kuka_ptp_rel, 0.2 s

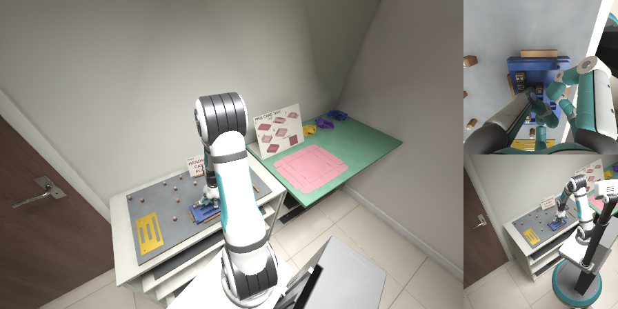R joints 27 28 128 3 24 -140, 414 -178 54, 0 2 -100, -35 94 2, 33, tips 0 28 100, 25 -8 109, 11 14 145, -16 22 108, -17 -5 144. Torso joints 721. Base. Camera -1 126 854, 51 -53 -67, -72 -69 0

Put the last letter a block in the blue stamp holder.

PTP_REL {A1 0.04, A2 -2.17, A3 0.25, A4 -0.17, A5 1.91, A6 0.15}
GRIP(32.5)
SET_little({little_x 6.8, little_y -1.7, little_z -0.8})
